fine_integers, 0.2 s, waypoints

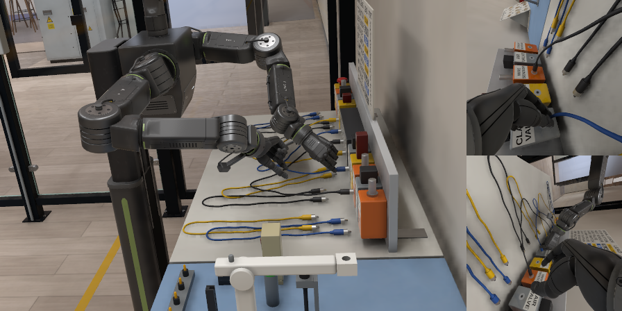R 417 -403 171, 65 2 -76, 0 100 3, 20, tips 13 17 105, 13 62 106, 5 37 62, -8 34 55, -18 32 50. L 547 -166 65, 59 23 -77, -39 92 -3, 0, tips 12 -30 107, 16 -44 106, 6 -38 54, -8 -35 48, -19 -35 44. Base. Camera 476 -1630 721, -13 92 -38, 99 10 -10
41736,-40270,17149,176,24402,385,1971,1268,1691,10459,1287,6163,10551,549,3682,6223,-808,3391,5540,-1829,3245,5027,54737,-16572,6475,-5056,24030,1414,0,1195,-3043,10660,1591,-4384,10585,556,-3792,5369,-834,-3540,4825,-1862,-3460,4377,0,0,0

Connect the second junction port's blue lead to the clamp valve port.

41830,-40301,17105,175,24420,379,1961,1242,1632,10424,1292,6185,10569,548,3687,6237,-812,3391,5543,-1816,3240,5028,55010,-16236,6474,-3036,24234,677,0,1466,-5443,9906,1681,-2840,9953,559,-3793,5335,-842,-3541,4832,-1840,-3457,4385,12,0,2
